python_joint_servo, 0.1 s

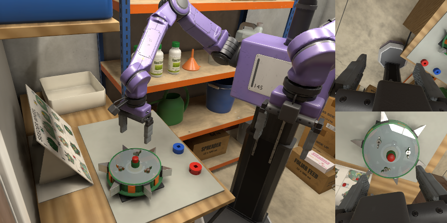R joints 138 32 17 93 119 66 -4, 539 -316 232, 0 0 -100, -10 99 0, 94. L joints 156 -2 18 83 20 -87 44, 525 124 422, 0 0 -100, 0 -100 0, 94. Torso joints 828. Base. Camera 1067 184 770, -70 -49 -52, -61 79 7
right.servo_j([2.406, 0.560, 0.295, 1.623, 2.069, 1.143, -0.076])
right.gripper.move(0.094)
left.servo_j([2.728, -0.037, 0.308, 1.452, 0.353, -1.527, 0.770])
left.gripper.move(0.094)
torso.move(0.828)
base.move(0.000, 0.000, 0.000)

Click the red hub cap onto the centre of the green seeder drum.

finish()
